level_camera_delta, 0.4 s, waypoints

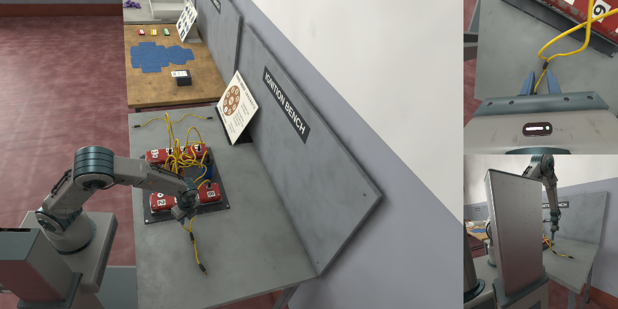R -105 1051 649, -5 100 6, 72 0 70, 24. Base. Camera 1210, 6 71 71, 100 -9 0

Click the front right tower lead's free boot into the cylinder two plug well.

R525589494493541495500 B500500500
